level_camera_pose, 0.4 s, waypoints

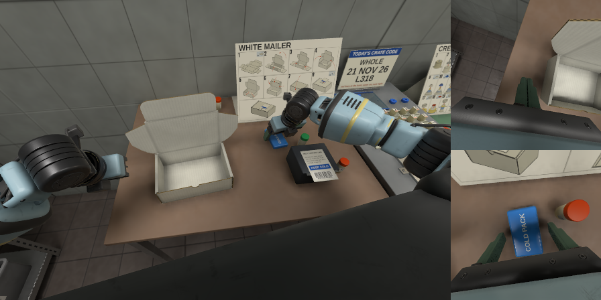R 203 541 498, -9 95 30, 96 0 28, 88. L -287 436 257, -9 90 43, 97 -2 24, 0. Base. Head -15 52. Camera 1368, 0 79 62, 100 0 0
R551635375491595530596500528088 L428609314491590543597498524000 B500500500 E500500

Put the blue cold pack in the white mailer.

R551637375491595530596500528052 L428609314491590543597498524005
